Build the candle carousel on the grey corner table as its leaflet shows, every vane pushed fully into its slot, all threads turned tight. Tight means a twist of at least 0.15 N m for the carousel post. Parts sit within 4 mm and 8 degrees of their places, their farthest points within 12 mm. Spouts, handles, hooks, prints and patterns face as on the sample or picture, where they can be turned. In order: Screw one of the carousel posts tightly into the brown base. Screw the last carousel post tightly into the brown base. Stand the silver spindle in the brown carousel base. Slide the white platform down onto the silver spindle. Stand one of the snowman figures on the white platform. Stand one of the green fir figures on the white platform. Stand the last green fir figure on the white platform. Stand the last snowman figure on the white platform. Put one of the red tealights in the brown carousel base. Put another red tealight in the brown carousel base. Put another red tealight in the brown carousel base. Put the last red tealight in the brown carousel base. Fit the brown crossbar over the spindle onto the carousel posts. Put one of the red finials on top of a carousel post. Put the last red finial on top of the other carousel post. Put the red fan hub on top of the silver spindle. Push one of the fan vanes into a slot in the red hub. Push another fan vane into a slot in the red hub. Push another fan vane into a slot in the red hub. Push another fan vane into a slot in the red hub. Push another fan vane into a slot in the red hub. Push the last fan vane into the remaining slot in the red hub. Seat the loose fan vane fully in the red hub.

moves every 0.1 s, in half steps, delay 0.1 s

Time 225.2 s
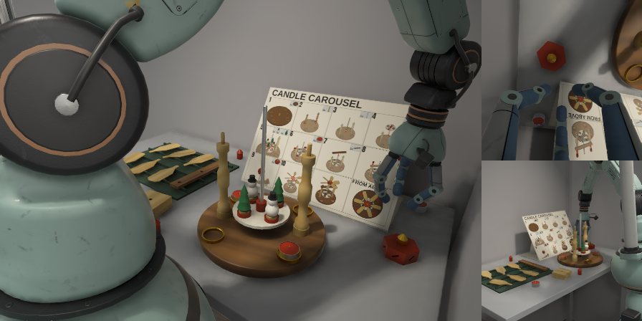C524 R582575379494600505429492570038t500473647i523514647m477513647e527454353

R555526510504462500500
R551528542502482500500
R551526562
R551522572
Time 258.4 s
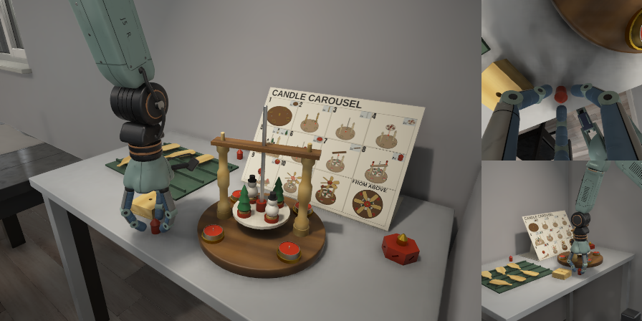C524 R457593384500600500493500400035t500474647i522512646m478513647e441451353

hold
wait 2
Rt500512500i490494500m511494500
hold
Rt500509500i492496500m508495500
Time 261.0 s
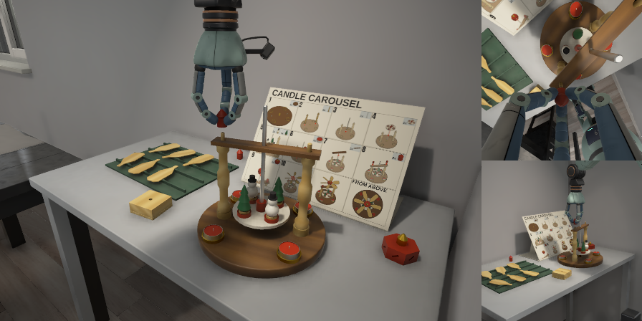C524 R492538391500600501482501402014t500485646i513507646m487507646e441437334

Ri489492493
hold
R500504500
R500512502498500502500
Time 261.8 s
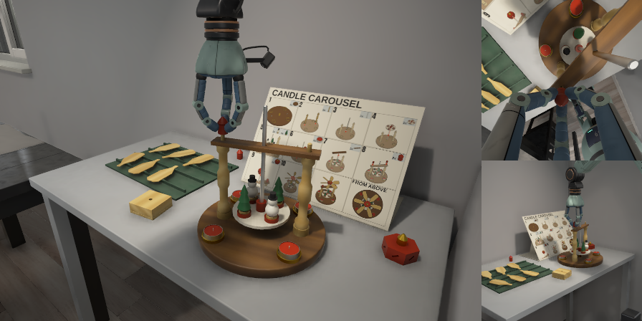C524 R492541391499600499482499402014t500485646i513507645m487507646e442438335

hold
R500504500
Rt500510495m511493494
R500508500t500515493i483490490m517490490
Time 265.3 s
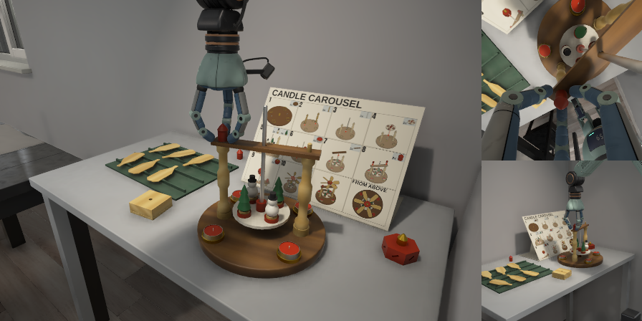C524 R492545391499600499482499402034t500475647i521512646m478513647e443439336

R498452524i499499500m501499500
R494462546m502499500
R489506567m502499500
R484550581
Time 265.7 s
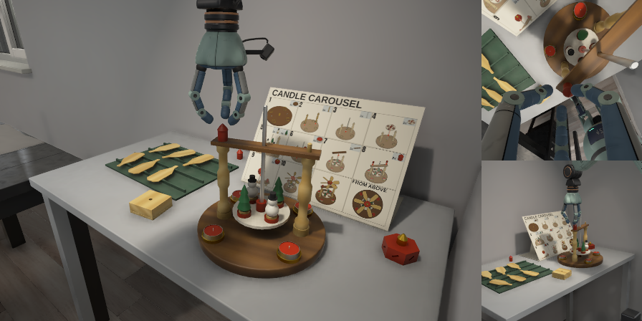C524 R491537398499600499482499402033t500476647i521512647m478512647e442441339

R478572583
R470576576
R457578567
R447580560
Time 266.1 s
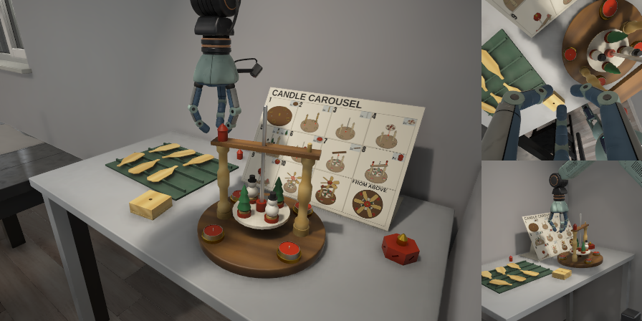C524 R486552415499600499482498402033t500476647i521512647m479512647e444453353

R442578554
R440576550
R442574552
R450566550
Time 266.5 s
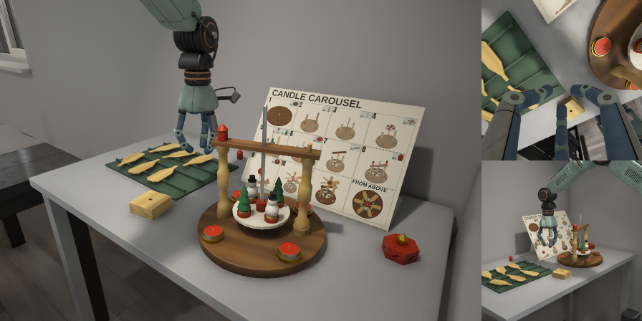C524 R473569427499600499482498402032t500476647i521512647m479512647e441463363

R465550541
R480534531
R491516515
hold
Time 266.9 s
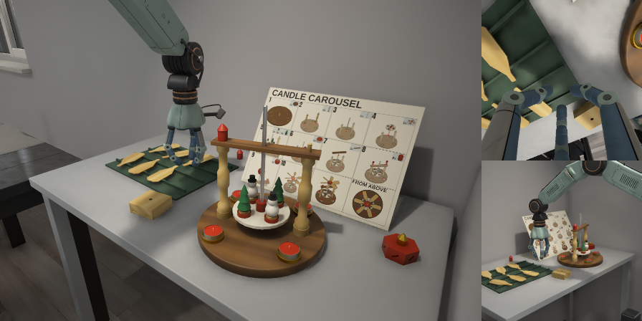C524 R466579435499600499482499402032t500476647i521512647m479512647e440470369

hold
hold
B501500500
B509500500
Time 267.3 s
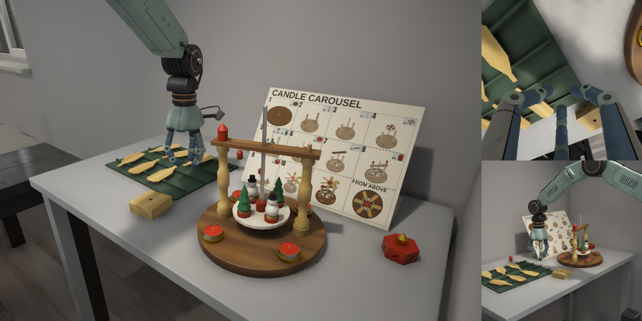C524 R466579436499600499482499402032t500476647i521512647m479512647e440470369

B522499500
B537499500
B548499500
B556499500
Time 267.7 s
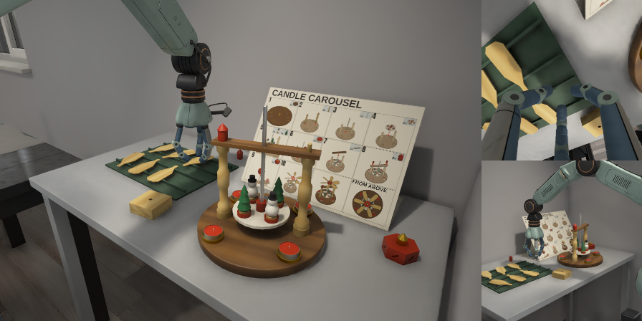C524 R474579447499600499482499402032t500476647i521512647m479512647e448470380

B560499500
B560499500
B554499500
B546499500
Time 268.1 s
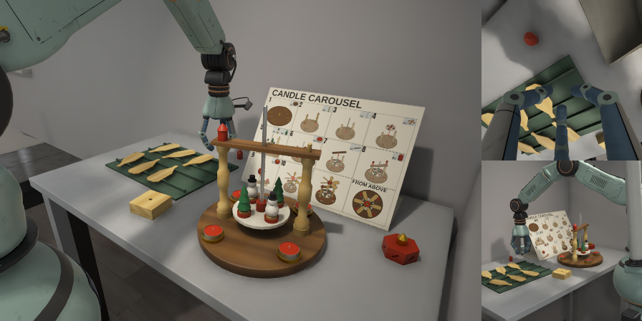C524 R489579468499600499482499402032t500476647i521512647m479512647e462470401

B534499500
B519499500
hold
hold
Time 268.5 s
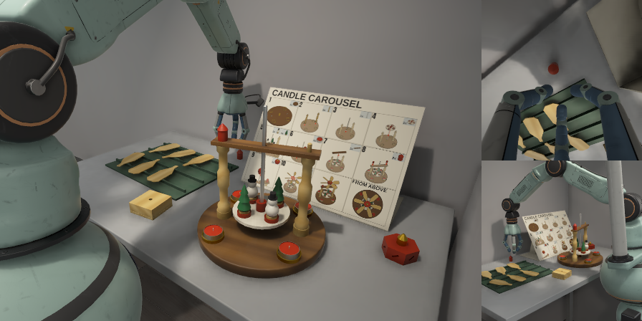C524 R495580477498600499482499402032t500476647i521512647m479512647e468470409

hold
hold
hold
hold
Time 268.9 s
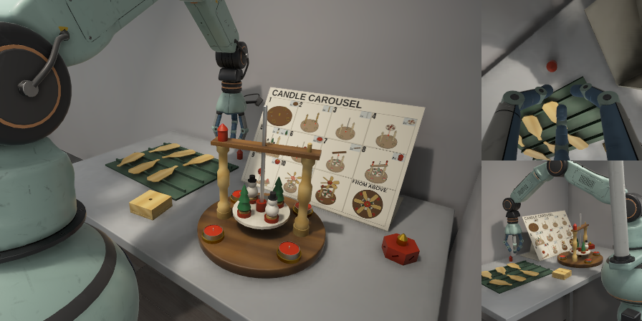C524 R494579476499600499482499402032t500476647i521512647m479512647e468470409

hold
R507500490500486500500t500499500i501501500m499501500
R516502481500470500500
R524508470502454500500
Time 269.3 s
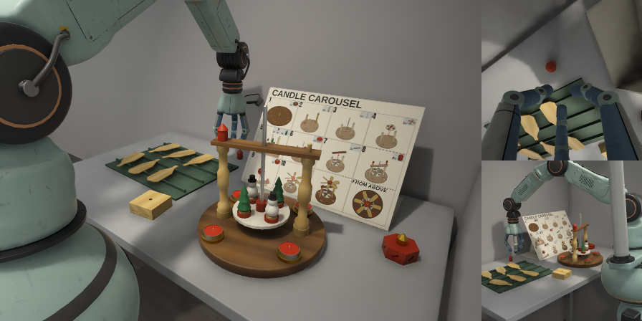C524 R495579474499600499493499400034t500475647i522512647m479512647e468469408

R523510462502440500500
R500496472500432500500
R473478492500428500500
R466472519500426500500
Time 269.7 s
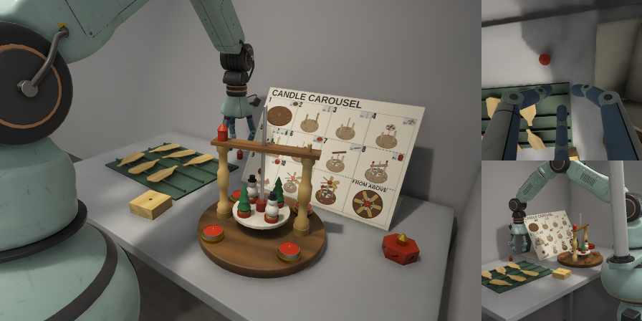C524 R496578469499600500542500409035t500475647i522513647m478513647e468465405

R477478538500428500500
R502494548502428500500
R524508550502428500500
R535520543500430500500
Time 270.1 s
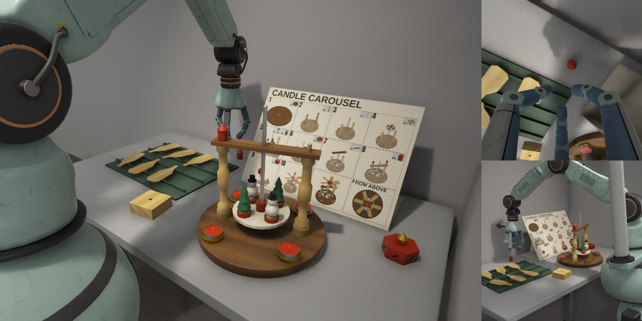C524 R495576478500600500583500444035t500475647i522513647m478513647e468470409

R535524535500436500500
R526528522502456500500
R513528509502478498500
R504518502
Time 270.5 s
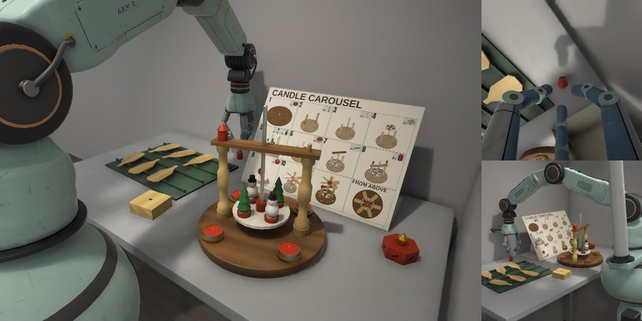C524 R501582483500600500597500475035t500475647i522513647m478513647e471480412

R500506500500498500500
hold
hold
R500514500
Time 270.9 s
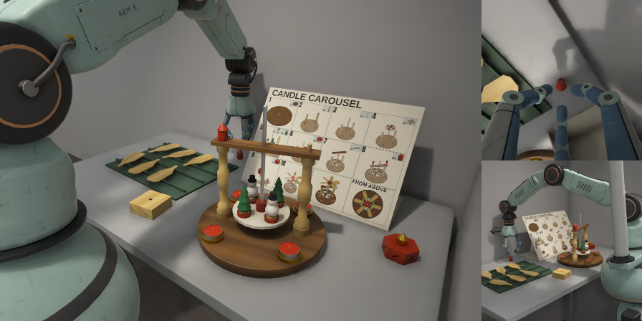C524 R501583483500600500597500476035t500475647i522513647m478513647e471480413

R500528500
R500536500
R500538500
R500532500
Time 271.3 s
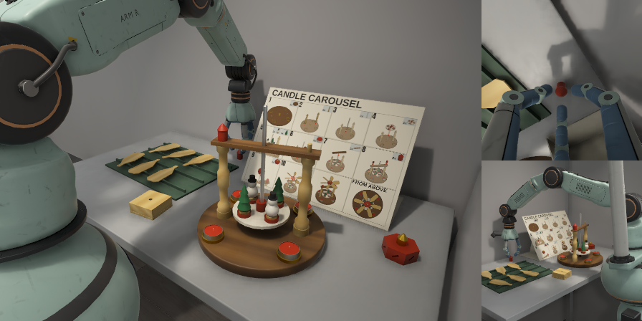C524 R501590483500600500597500476035t500475647i522513647m478513647e471485414

R500522500
R500510500
R500504500
hold
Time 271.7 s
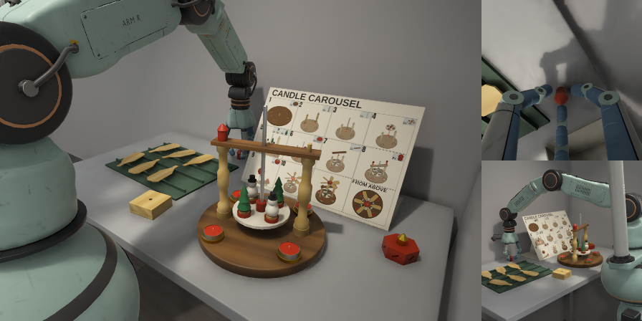C524 R501593483500600500597500476035t500475647i522513647m478513647e471487415

hold
Rt500507500i495497500m506497500
Rt500513500i490494500m511494500
Ri490494500m511494500
Rt500504498i496497498m504497498
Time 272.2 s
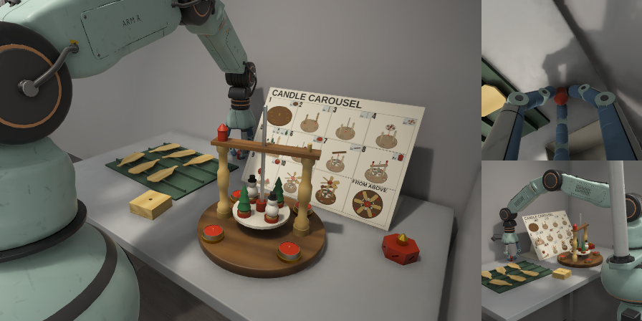C524 R501593483500600500597500476017t500485647i515509647m486509647e471487415

Rt500506496i491495495m508495495
Rt500510494i487493492m513492492
R500496500t500511495i487493493m514492493
R500478498
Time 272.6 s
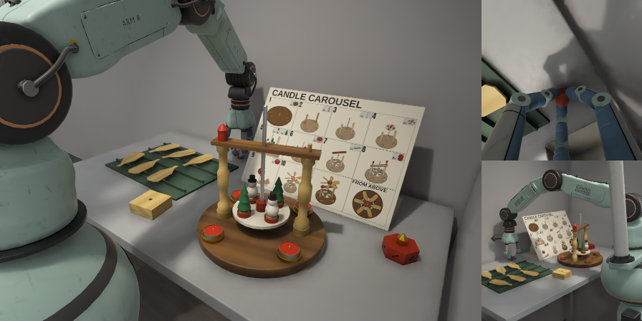C524 R501593483500600500597500476014t500486646i514507646m487508646e471487414

R499456490
R495440463502502500500
R493430433
R495432413500502500500
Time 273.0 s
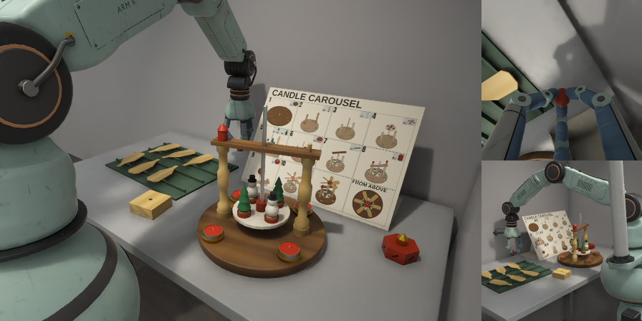C524 R500581476500600502597500475014t500486646i514507646m487508646e470471408

R495440405498504500500
R500444398
R506450396498502502500
R516454397498502502500
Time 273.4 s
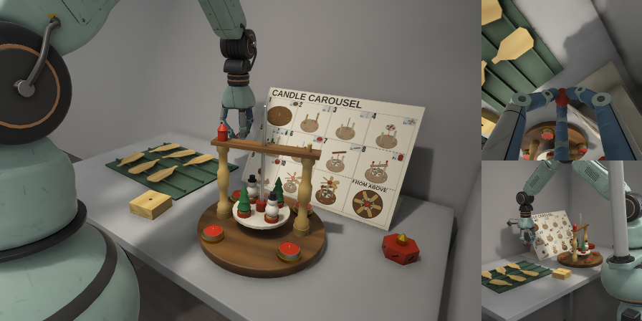C524 R500569454500600502596500473014t500486646i514507646m487508646e469451394

R524458398498504500500
R532460400
R540462399498502500500
R546460399498502500500
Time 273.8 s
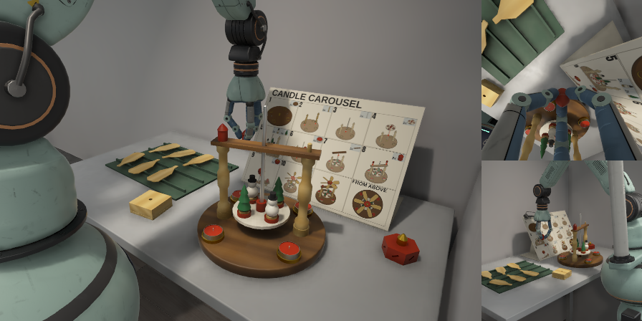C524 R506560432501600502596500471014t500486646i514507646m487508646e468439379

R550460404498504500500
R549458406
R547456407498502502500
R545450407498502502500
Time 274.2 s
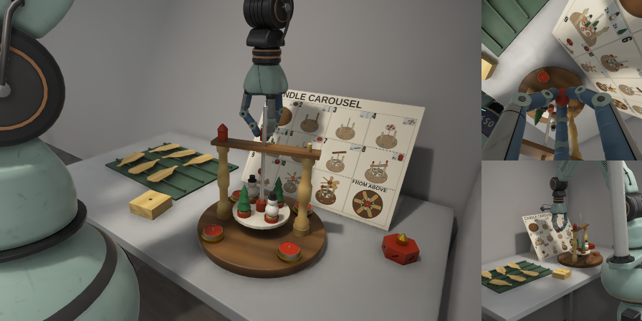C524 R516551411500600502595500469014t500486646i514507646m487508646e467432366

R545448407498504500500
R543448405
R541450407498502500500
R541454407498504500500
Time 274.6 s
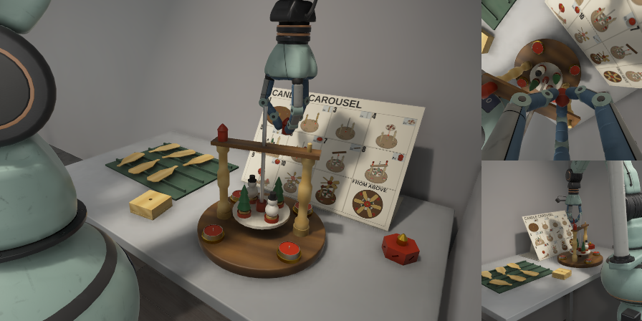C524 R526540390500600502594501467014t500486646i514507646m487508646e464427356

R539466413
R527496442
R514522473
R505522492
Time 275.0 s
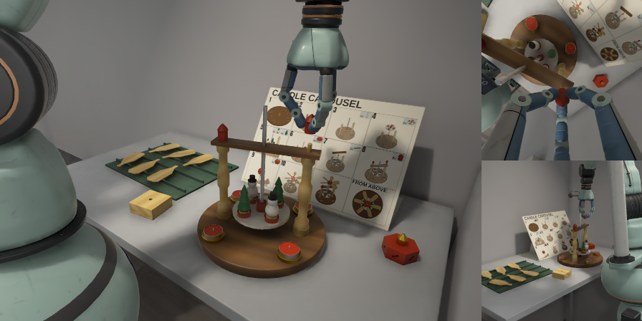C524 R531538377500600502594501466014t500486646i514507646m487508646e464427352

hold
R500500500
Rt500509496i487494494m514492492
R500502500
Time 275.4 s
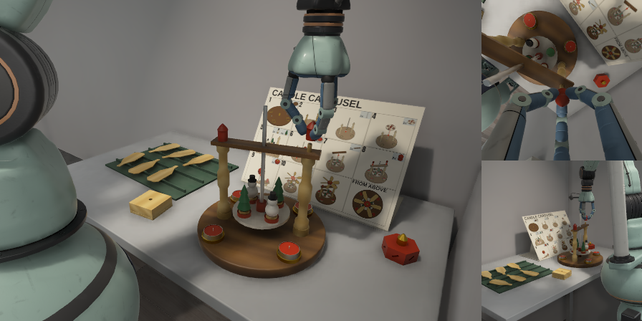C524 R531539377500600501594500466014t500486646i514507646m487508646e465427352

R500508502
R498514502498500500500
R498516502
R500514500
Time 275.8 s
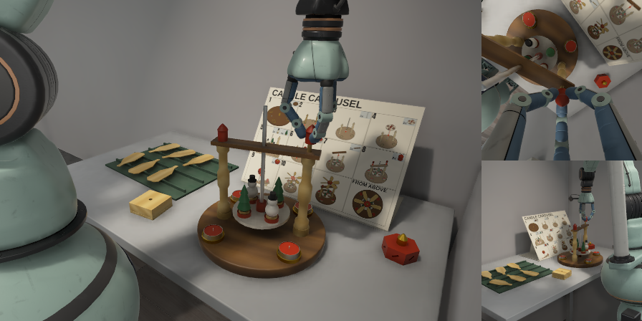C524 R531541377500600500594500466014t500486646i513507646m487508646e466428353

hold
hold
hold
R500512500t500514493i482491489m519489487
R500518500t500516491i479490487m522487485
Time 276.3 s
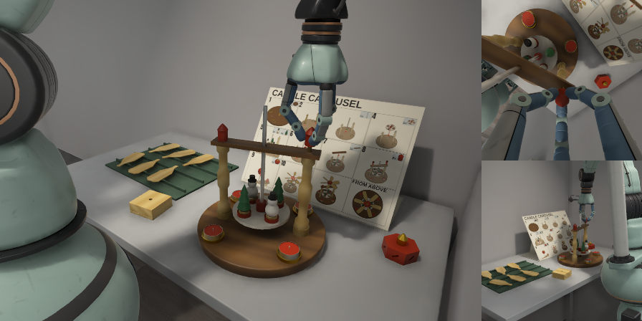C524 R531542377501600500594500466013t500486646i513507646m487507646e466428353

R500522500i479490487
R500524500i480490488
R500526500t500516492
R500526498
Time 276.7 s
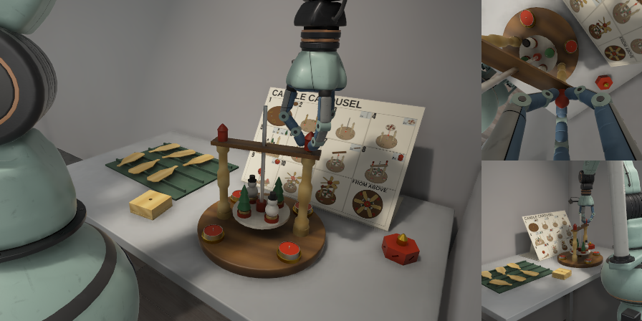C524 R531545377501600500594499466012t500487645i513506645m487507645e468429354

R500520498
hold
R500508500i479493488
R500504500
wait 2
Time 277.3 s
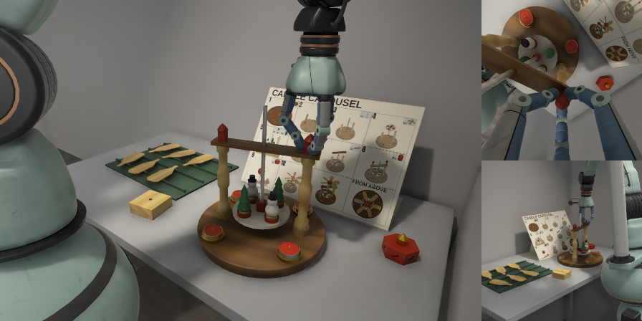C524 R531546377500600500594500466012t500487645i513506645m487508646e468429354

R500500500
hold
hold
Ri479494489m522486485
R500500500
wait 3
Rt500515492i480492489m521486485
R500502500t500507496i490497495m511493494
R500506498t500499500i500501500m500500501
Rt500498500i502501500m498501500
Rt500496500i503502500m497502500
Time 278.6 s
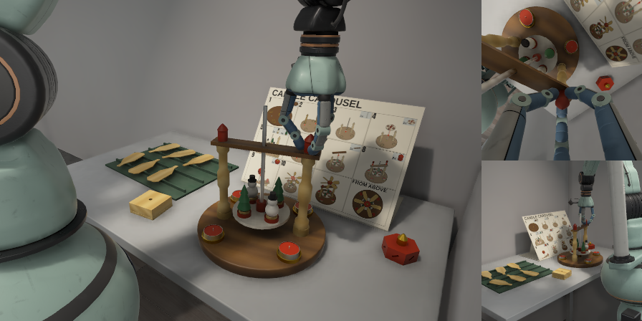C524 R531546377500600500594500466016t500485646i515507646m486508646e468429354

Rt500487500i510507500m490506499
Rt500472500i523515500m476514500
Rt500466499i521513501m471517499
Rt500470499m480511500
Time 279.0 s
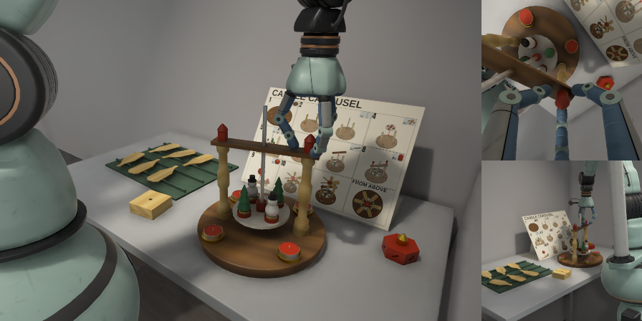C524 R531546377500600500594500466059t500462646i532518646m467519646e469429354

Rt500480498i505504500m494503500
Rt500500501i501501500m502498501
Rt500509502m504498501
Rt500512502
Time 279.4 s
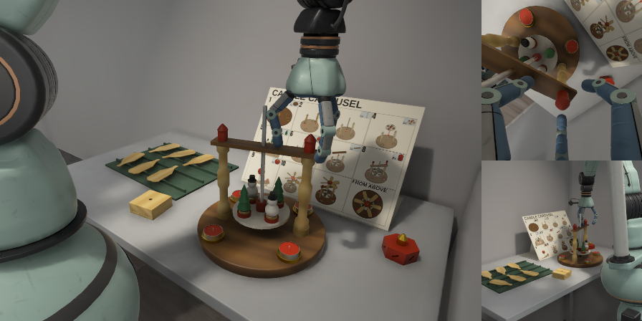C524 R531546377500600500594500466076t500449646i537521646m461522646e469429354

hold
Rt500506500
Rt500505500
hold
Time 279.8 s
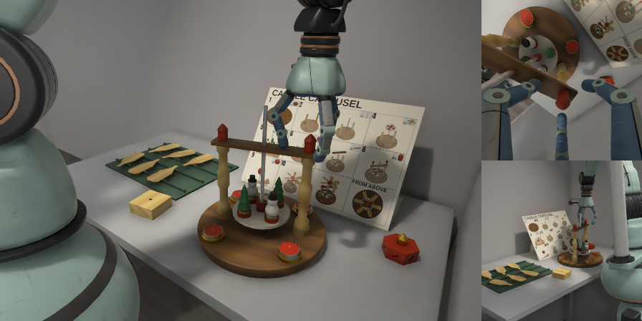C524 R531546377500600500594500466070t500457646i537521646m463522647e469429354

R500490498
R502468500t500502501
R513456507t500499500
R529460516500498500500t500498500
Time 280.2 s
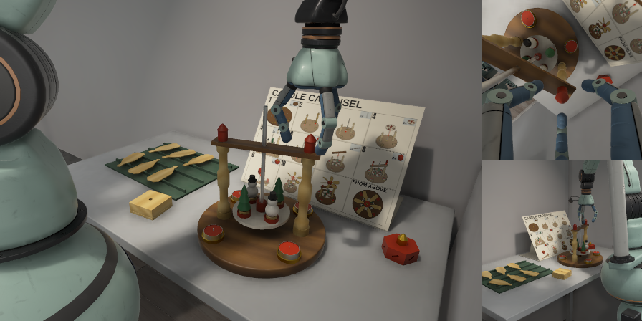C524 R532541378500600500594500466069t500460647i537521646m463522647e466428353

R550494522500496500500
R566544525500492500500
R575574518500490500500t500499500
R576582504500490500500
